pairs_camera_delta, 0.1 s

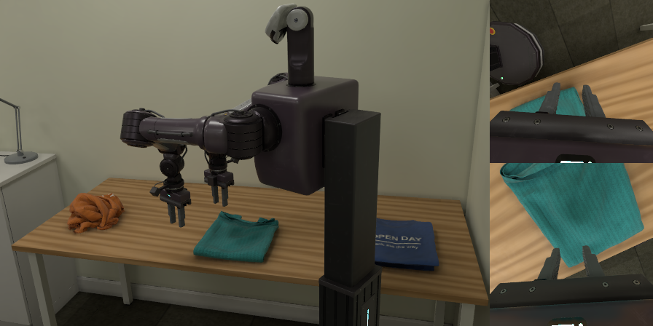R -92 144 1865, 5 94 33, 75 19 -63, 36. L -234 202 1718, 4 94 34, -74 -20 64, 36. Base. Camera 938, -5 -94 -33

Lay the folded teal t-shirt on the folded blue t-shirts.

R: position x=-1 y=+0 z=+0 | L: position x=-1 y=+0 z=+1 | base forward=-7 left=-19 turn_left=+3.4
